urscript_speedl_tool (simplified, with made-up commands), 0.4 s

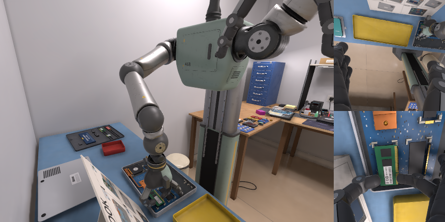R -15 458 432, 5 100 4, 80 -6 60, 24, tips 0 -23 129, 23 83 142, 0 19 130, -23 83 143. L 151 -31 254, 0 100 0, -64 0 77, 126, tips 0 76 145, 23 -74 147, 0 -74 147, -23 -74 147. Base. Camera 482, 1 28 96, 100 -3 0

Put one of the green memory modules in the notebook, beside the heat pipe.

right: speedl(in_tool([0.002, -0.002, 0.012, 0.00, 0.00, -0.02]), a=5)
right: rq_move(237)
right: set_thumb([0.000, 0.000, 0.000])
right: set_index([0.000, 0.000, 0.000])
right: set_middle([0.000, 0.000, 0.000])
right: set_ring([0.000, 0.000, 0.000])
left: speedl(in_tool([0.000, 0.001, 0.000, 0.00, 0.00, 0.00]), a=5)
left: rq_move(0)
left: set_thumb([0.000, 0.000, 0.000])
left: set_index([0.000, 0.000, 0.000])
left: set_middle([0.000, 0.000, 0.000])
left: set_ring([0.000, 0.000, 0.000])
set_base([0.000, 0.000, 0.000])
